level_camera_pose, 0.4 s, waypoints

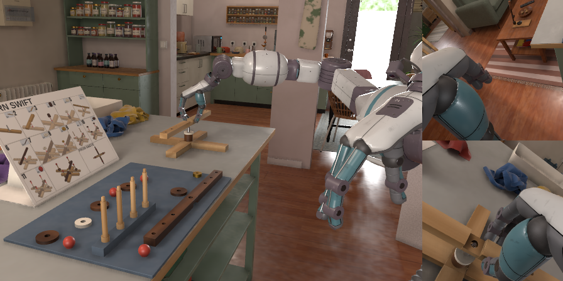R -72 367 1564, -3 100 -1, -94 -2 33, 23, tips 22 37 152, 33 81 154, 9 81 154. L 235 242 515, 0 100 0, 90 0 44, 119, tips 21 14 152, 30 -130 154, 6 -130 154. Base. Camera 1331, 1 28 96, 100 -3 0
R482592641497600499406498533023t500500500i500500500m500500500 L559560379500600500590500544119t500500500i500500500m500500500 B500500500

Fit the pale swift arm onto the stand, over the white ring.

R482594641497600499406498534009t504534486i498483494m499482493
